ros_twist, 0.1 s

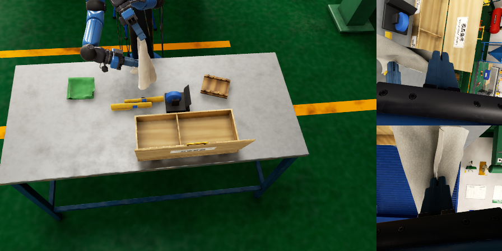R 526 -67 1092, 8 93 -37, -98 0 -20, 2. L 522 -31 1260, 65 44 -62, 71 -6 70, 2. Base. Camera 1534 -88 2312, -46 15 -88, 18 98 8

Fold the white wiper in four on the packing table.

right_twist: {linear: {x: 0.000, y: 0.000, z: 0.000}, angular: {x: 0.00, y: 0.00, z: 0.00}}
right_gripper: {position: 0.000}
left_twist: {linear: {x: 0.000, y: 0.000, z: 0.000}, angular: {x: 0.00, y: 0.00, z: 0.00}}
left_gripper: {position: 0.000}
cmd_vel: {linear: {x: 0.000, y: 0.000}, angular: {z: 0.00}}
